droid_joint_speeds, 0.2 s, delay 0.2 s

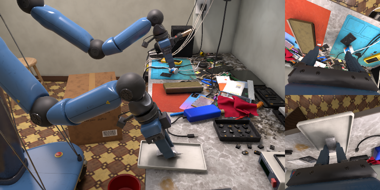R joints 17 34 87 6 -93 -12, 688 -372 27, 47 -3 -88, 5 100 0, 25. L joints -4 47 78 -1 -105 11, 730 180 97, 35 0 -94, -12 99 -4, 85. Torso joints 469. Camera 631 -881 474, -3 88 -47, 100 3 0

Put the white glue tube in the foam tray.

[0.00, 0.00, 0.00, 0.00, 0.00, 0.00, 0.53, 0.00, 0.00, 0.00, 0.00, 0.00, 0.00, 0.10, 0.000]
